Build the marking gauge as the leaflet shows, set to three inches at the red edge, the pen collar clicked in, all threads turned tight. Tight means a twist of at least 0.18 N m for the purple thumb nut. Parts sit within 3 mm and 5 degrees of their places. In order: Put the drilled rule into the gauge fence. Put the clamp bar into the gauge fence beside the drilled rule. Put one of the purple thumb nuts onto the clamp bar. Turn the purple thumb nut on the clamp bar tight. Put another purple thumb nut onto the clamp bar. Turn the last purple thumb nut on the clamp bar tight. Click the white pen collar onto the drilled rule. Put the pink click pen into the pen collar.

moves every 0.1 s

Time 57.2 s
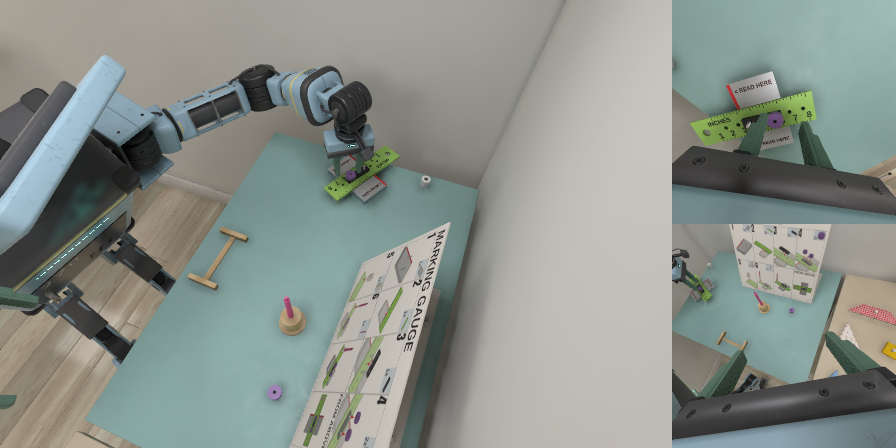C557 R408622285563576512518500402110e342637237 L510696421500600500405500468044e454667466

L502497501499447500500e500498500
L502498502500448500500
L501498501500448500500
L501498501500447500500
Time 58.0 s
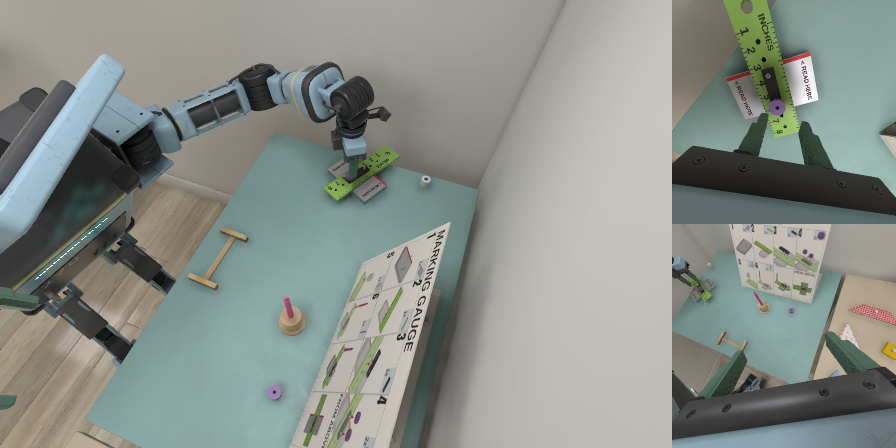C557 R408622285563577512518500402110e342637237 L511694423501600500531500405044e454666466

L502498502500447501500
L502498501500447501500
L502498501500447500500
L501498502500448500500e500496501
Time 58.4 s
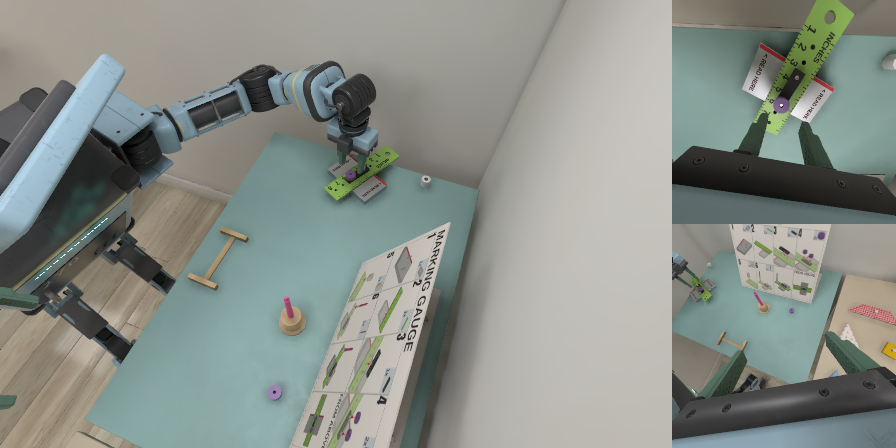C557 R408622285563577512518500402110e342637237 L512693423500600500585500447044e455667465

L501499502500448500500
L502499502499448500500
L502502501499451500500
L501507501500457500500
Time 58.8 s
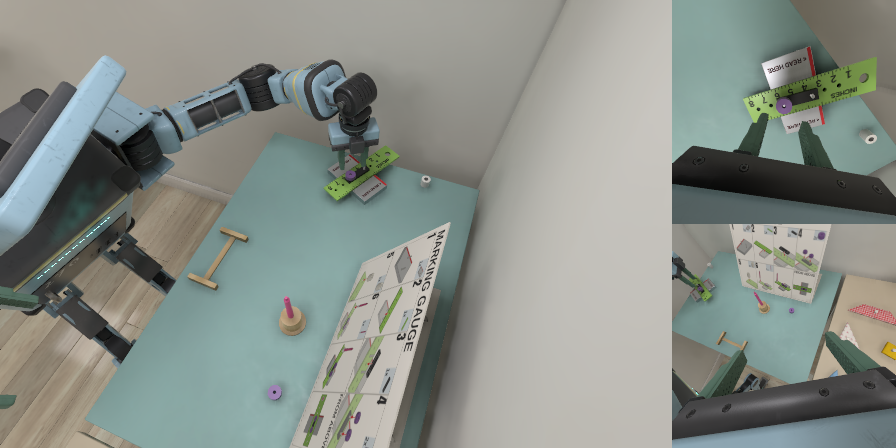C557 R408622285563576512518500402110e343637238 L513694424500600500596500527044e454666465

L500512501500468501500
L500516501500479501500
L501514500500489500500
L501508500
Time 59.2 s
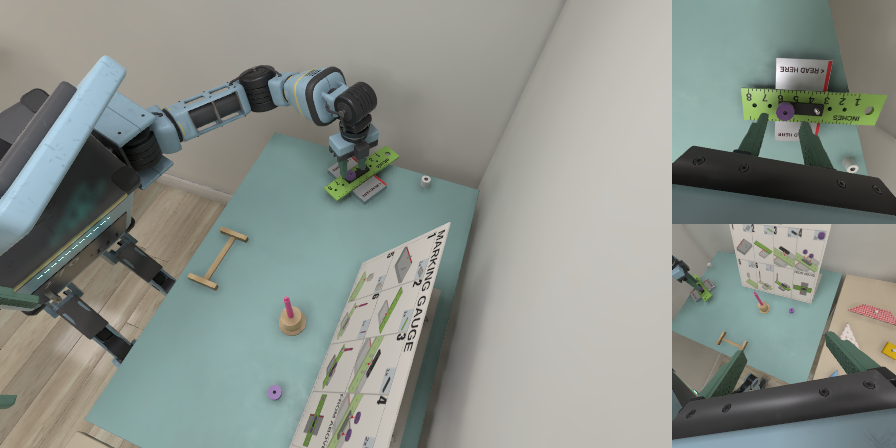C557 R408622285563576512518500402110e342637237 L513699424500600500585500552044e454668466

L500503500
hold
hold
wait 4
L499505502500499500493
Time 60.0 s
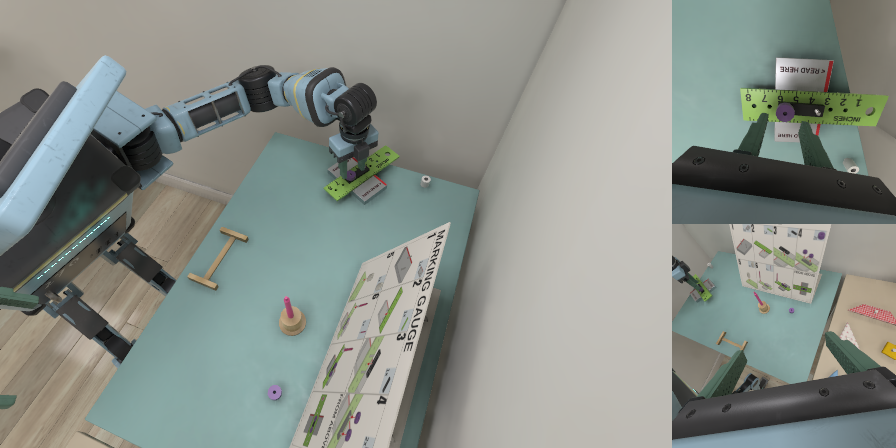C557 R408622285563576512518500402110e342637237 L513700424500600500585500552044e454668467

L498509504
L497509505
L498507504
L499508501
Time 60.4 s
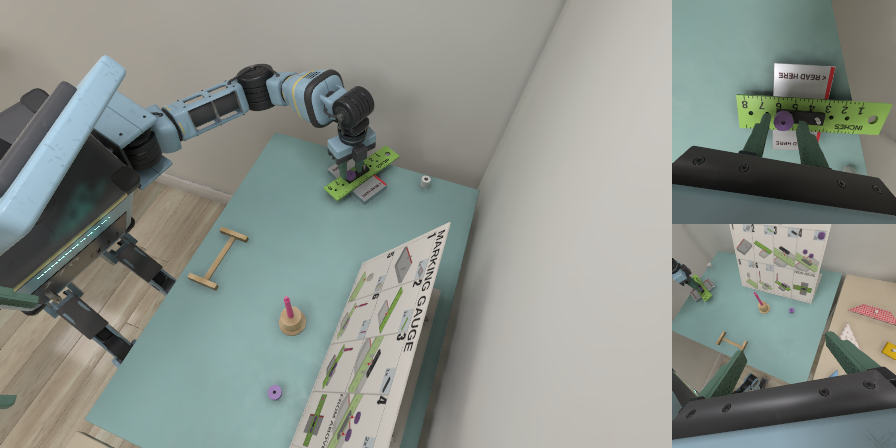C557 R408622285563576512518500402110e342637237 L512703426500600500585500553037e452668469

L500509500
L500507500
L500505500500499500463
hold
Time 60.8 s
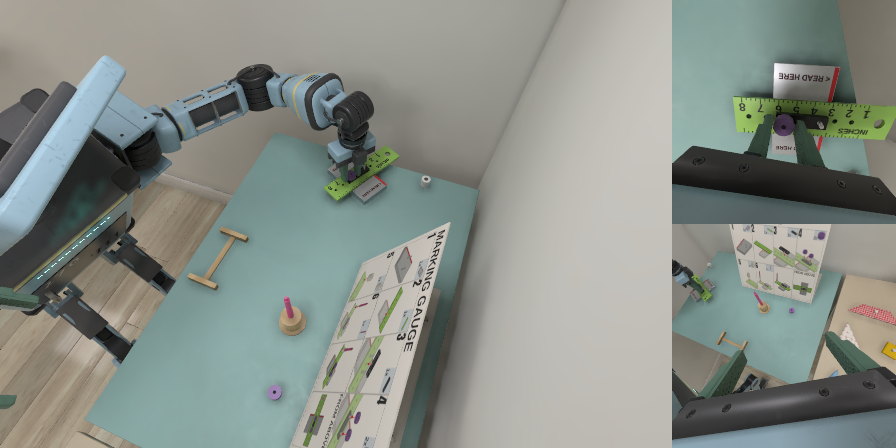C557 R408622285563576512518500402110e342637237 L512706426500600500585500553027e451669469

hold
hold
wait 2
L500501500500524500500
L500501500500548500500
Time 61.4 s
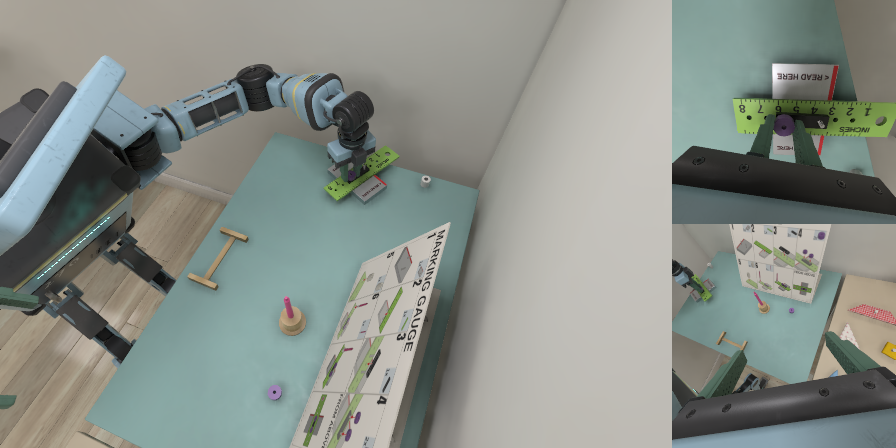C557 R408622285563576512518500402110e342637237 L512706426500600500591500542026e451669469

L500502500500557500500
L500502500500558499500
L500502500500558499500e499496502
L500502500500558499500
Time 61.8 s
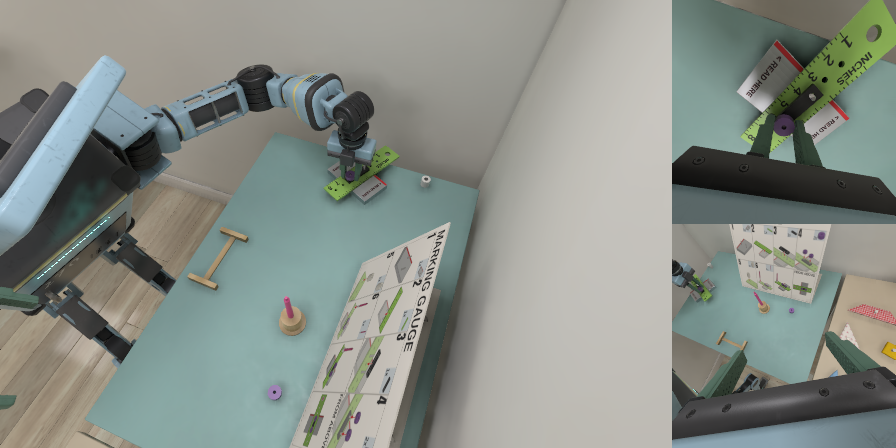C557 R408622285563576512518500402110e342637237 L512706426500600500591500459026e451669469

L500502500500558499500
L500502500500558499500
L500502500500558499500
L500502500500558499500
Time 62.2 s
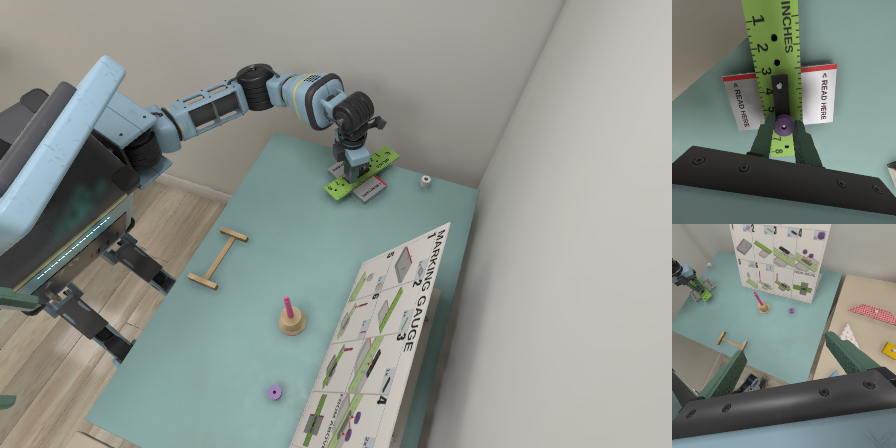C557 R408622285563576512518500402110e342637237 L512706426500600500538500408026e452669469

L500502500499557499500
L500502500500555499500
L500502500500542500500
L500502500500528500500
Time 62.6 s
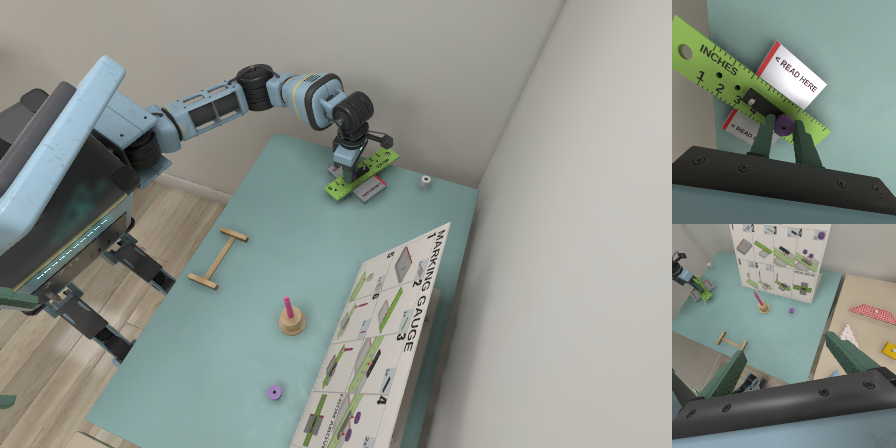C557 R408622285563576512518500402110e342637237 L512706426500600500459500409026e451669469

L500502500500521500500
L500502500500519500500
L500502500500519500500
L500502500500519500500
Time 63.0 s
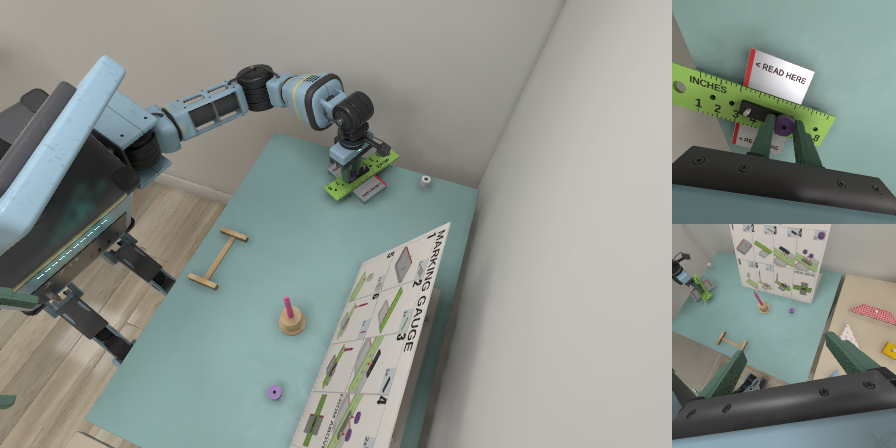C557 R408622285563576512518500402110e342637237 L512706426500600500430500429026e451669469

L500502500500519500500e498498502
L500502500500519500500
L500502500500519500500
L500502500500519500500
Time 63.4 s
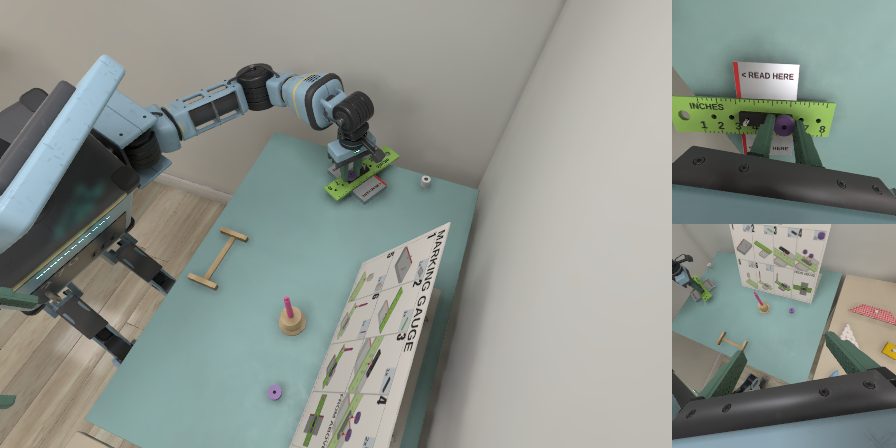C557 R408622285563576512518500402110e342637237 L512706426500600500413500452026e451669469

L500502500500519500500
L500502500500521500500
L500502500500535499500
L500502500500549499500
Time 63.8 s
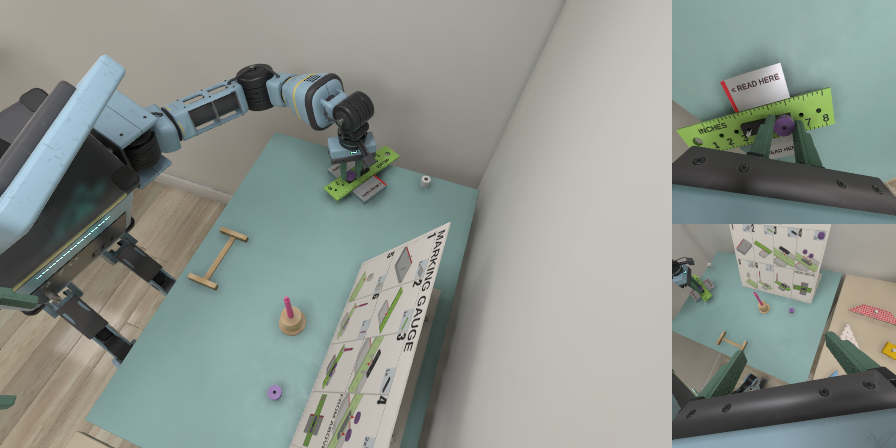C557 R408622285563576512518500402110e342637237 L512706426500600500401500487026e451669469

L500502500500556499500
L500502500500558499500
L500502500500558499500e499497502
L500502500500558499500
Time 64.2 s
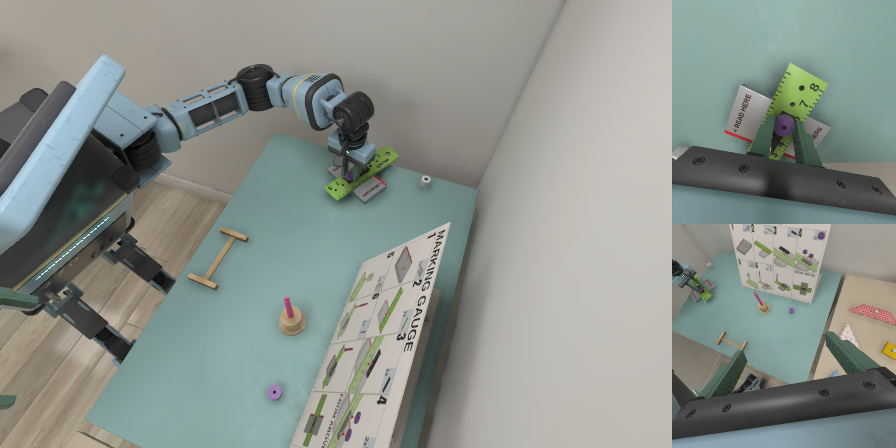C557 R408622285563576512518500402110e342637237 L512706426500600500425500566026e451669469

L500502500500558499500
L500502500500558499500
L500502500500558499500
L500502500500553500511
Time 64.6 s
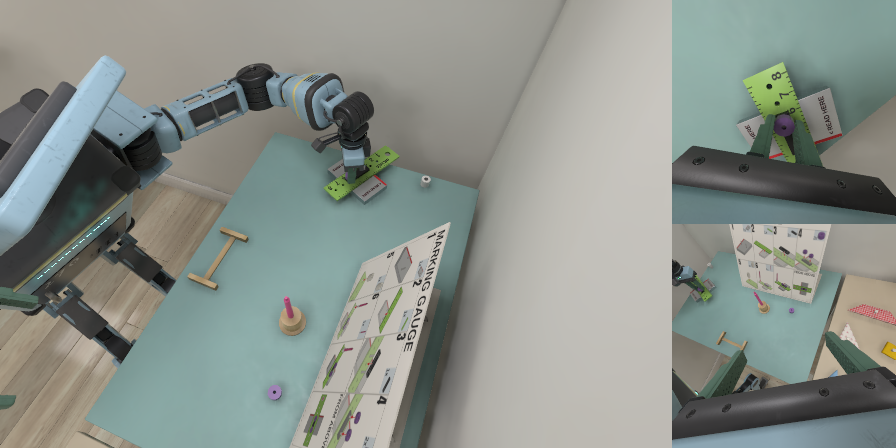C557 R408622285563576512518500402110e343637238 L512706426500600500501500600026e451669469

L500501500500530500500
L500500500500502500500
L500498500500473500500
L500499500499452500500
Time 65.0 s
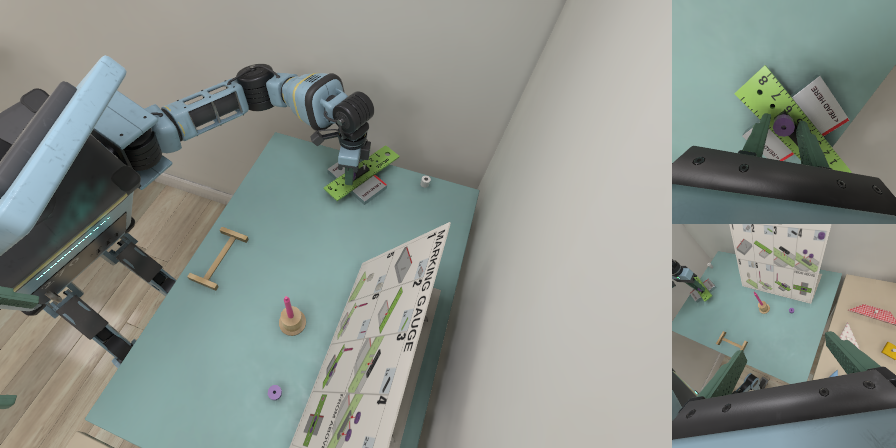C557 R408622285563576512518500402110e343637238 L512706426500600500519500598037e451669469

L500499500499443500500e500496501
L500499500500441500500
L500499500500441500500
L500500500500441501500
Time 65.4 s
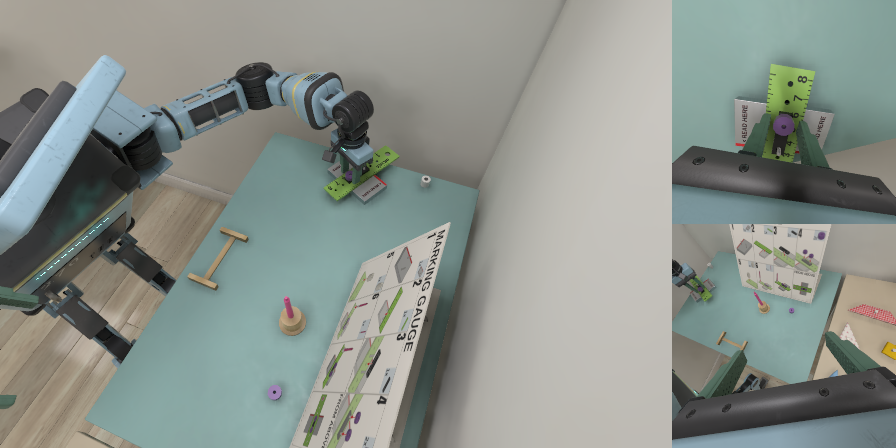C557 R408622285563576512518500402110e342637237 L512706426500600500431500573037e451668470

L500499500500441501500
L500499500500441500500
L500500500500441500500
L500500500500441500500
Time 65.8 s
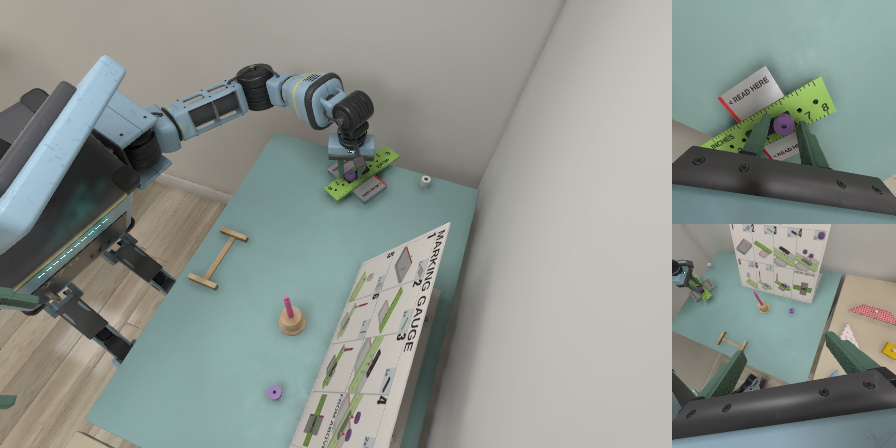C557 R408622285563576512518500402110e342637237 L512706426500600500400500493037e451669469

L500500500500441500500
L500500500500444500500e500496501
L500500500499458500500
L500500500499472500500
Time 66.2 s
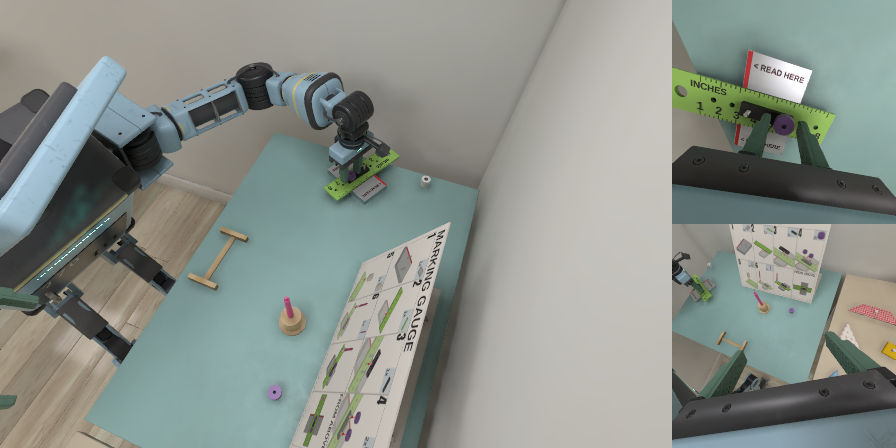C557 R408622285563577512518500402110e343637238 L512706426500600500433500425037e451668470

L500500500500479500500
L501500500500480500500
L500500500500481500500
L500500500500481501500
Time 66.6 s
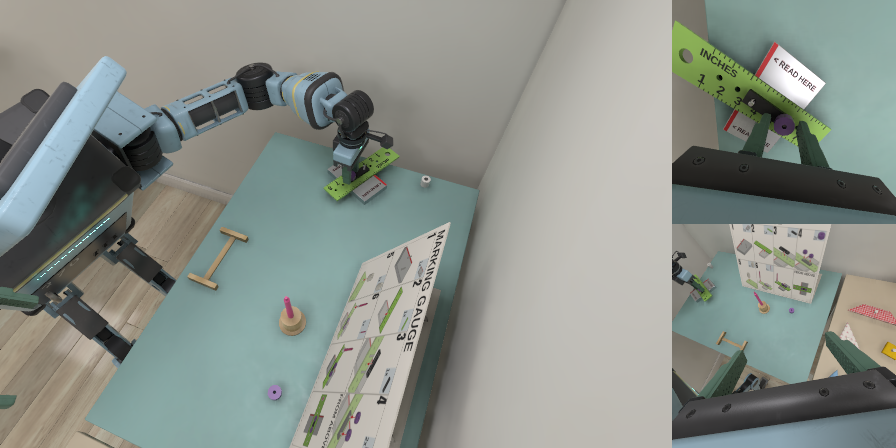C557 R408622285563576512518500402110e343637238 L512706426500600500459500409037e451668470

L500500500500481501500
L500500500500481500500
L500500500500481500500
L500500500500481500500
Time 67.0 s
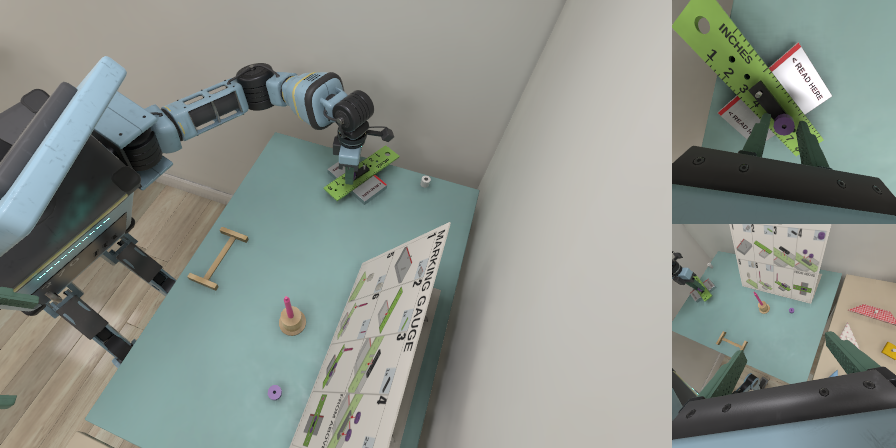C557 R408622285563576512518500402110e343637238 L512706426500600500487500401037e451669469

L500500500500481500500
L500500500500478500500
L500500500500464500500
L500500500500450501500
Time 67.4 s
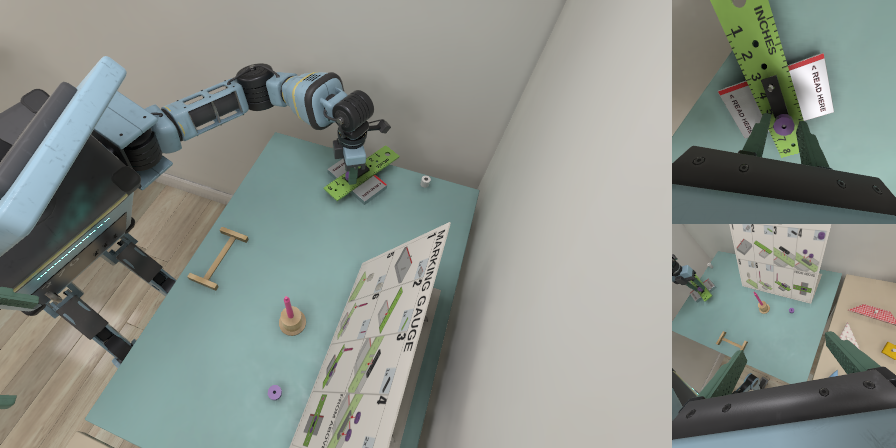C557 R408622285563576512518500402110e343637238 L512706426500600500517500402037e451669469

L500500500500443501500
L500500500500441500500
L500500500500441500500e499498501
L500500500500441500500
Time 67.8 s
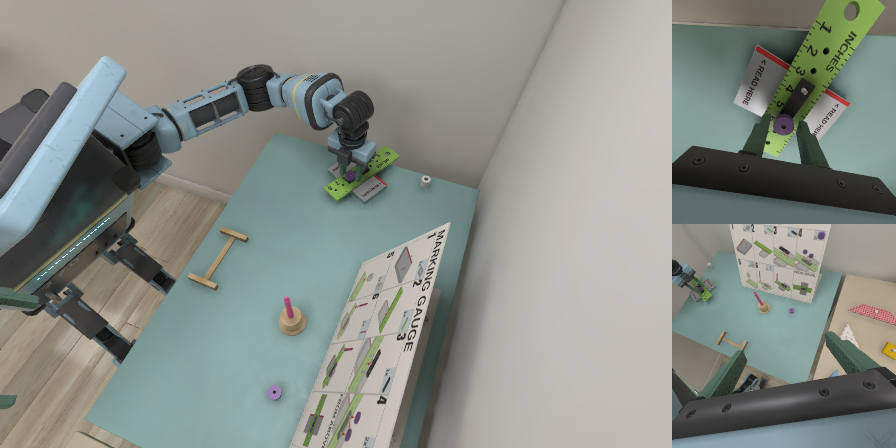C557 R408622285563577512518500402110e342637237 L512706426500600500590500457037e451669469

L500500500500442501500
L500501500499445501500
L500500500499460500500
L499500500500477500463
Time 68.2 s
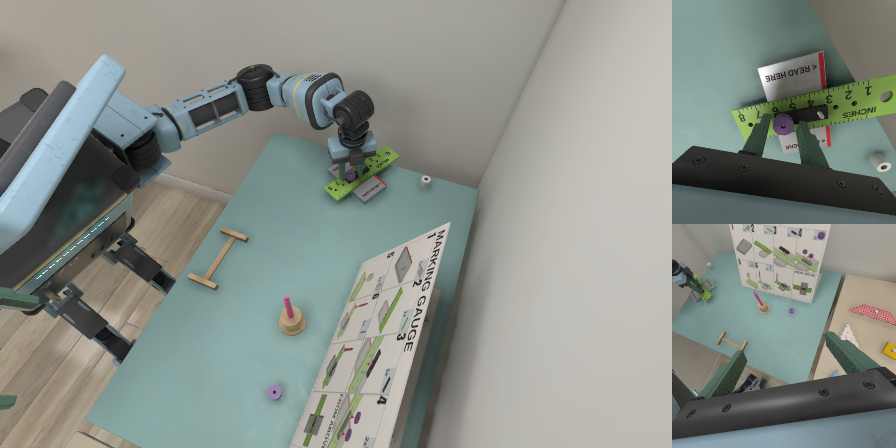C557 R408622285563577512518500402110e342637237 L512706426500600499595500531037e451669469

L500500500500490500500
L500500500
hold
hold
hold
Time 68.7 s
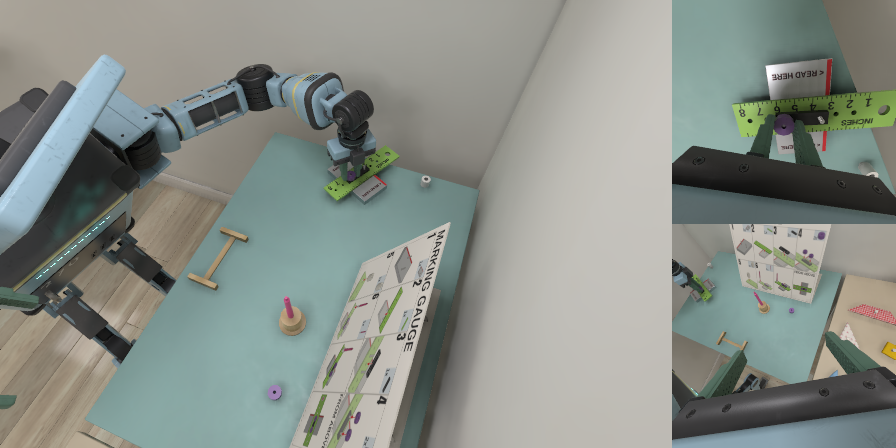C557 R408622285563576512518500402110e342637237 L512706426500600500592500539026e451669469

L500501500500523500500
L500501500500547500500
L500502500501556500500
L500502500501557499500e500496501
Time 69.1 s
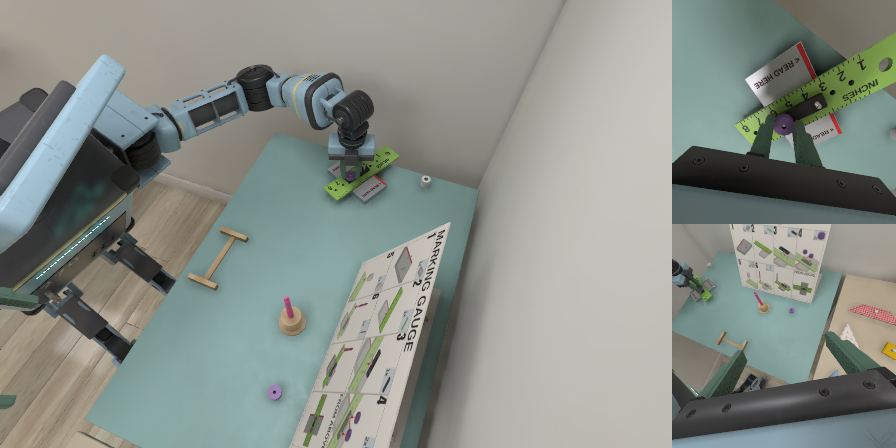C557 R408622285563576512518500402110e342637237 L512706426500600500599500486026e451669469

L500502500500557499500
L500502500500557499500
L500502500500557499500
L500502500500557499500
